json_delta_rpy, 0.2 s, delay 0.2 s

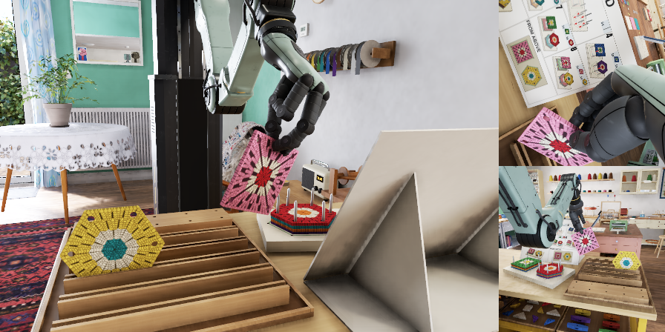R 694 -135 228, -5 -38 -92, 95 26 -16, 1, tips 19 45 148, 31 65 150, 8 66 150, -14 51 67. Camera 1163 -453 304, -85 48 -20, 49 87 2

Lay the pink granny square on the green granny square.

{"arm": {"position": {"x": -14.9, "y": 52.4, "z": -9.6}, "rotation": {"roll": -12.0, "pitch": 5.7, "yaw": 15.1}, "grip": 0.00}}
